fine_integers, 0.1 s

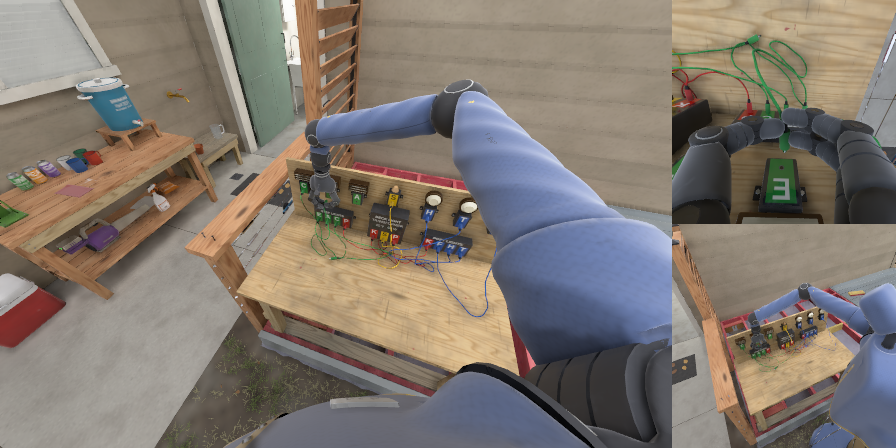R 915 -136 229, 7 -3 -100, 52 85 1, 0, tips 0 -11 158, 15 6 160, -15 16 160. Camera 139 -22 921, 68 -15 -72, -21 -98 0
91451,-13630,22917,8373,29526,-145,0,0,-1107,15838,1517,639,16031,-1517,1631,16025

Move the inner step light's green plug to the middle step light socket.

91936,-13949,22966,8592,29478,-141,0,0,-250,15281,1517,-98,15567,-1517,812,15681
